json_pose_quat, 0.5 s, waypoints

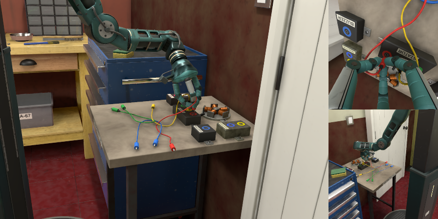R 544 77 871, 33 -19 -92, -4 98 -22, 7, tips 0 -13 151, 10 6 151, -9 5 149. Base. Camera 337 -949 1246, 9 93 -36, 100 -9 3
{"arm": {"position": [0.544, 0.077, 0.871], "rotation": [0.166, -0.038, 0.980, -0.104], "gripper": 0.007, "thumb": [0.000, -0.013, 0.151], "index": [0.010, 0.006, 0.151], "middle": [-0.009, 0.005, 0.149]}, "base": [0.000, 0.000, 0.000]}

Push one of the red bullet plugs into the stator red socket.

{"arm": {"position": [0.543, 0.076, 0.885], "gripper": 0.012, "thumb": [0.000, 0.009, 0.139], "index": [-0.015, -0.009, 0.132], "middle": [0.015, -0.009, 0.132]}}
